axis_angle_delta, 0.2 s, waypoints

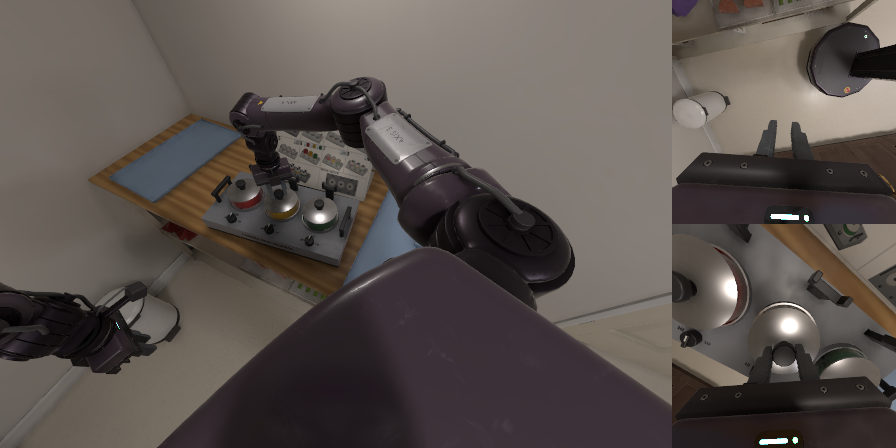R 615 -283 154, 0 -1 -100, -40 -92 1, 32. L 438 194 180, 0 0 -100, -100 -7 0, 20. Base. Head -45 55. Camera 108 -51 722, 40 -40 -82, -71 -71 0

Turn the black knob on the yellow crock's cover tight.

right position: 0.0 0.0 -0.2; rotation: 0.05 -0.05 -1.00 6.5; gripper: 4.3
left position: 0.0 0.0 0.0
base: 0.0 0.0 0.0
